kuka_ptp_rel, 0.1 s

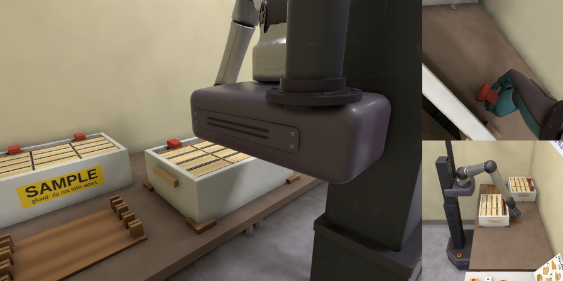R joints 38 66 16 93 32 6 -79, 533 -165 817, -20 -5 -98, 95 23 -21, 12, tips 15 27 124, 15 65 125, 7 43 71, -10 40 63, -21 39 58. Torso joints 797. Base. Camera -186 383 1145, 75 -59 -31, -63 -78 -5

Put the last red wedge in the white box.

PTP_REL {A1 -2.82, A2 -1.28, A3 -2.75, A4 -0.10, A5 3.18, A6 -0.34, A7 4.44}
GRIP(0.0)
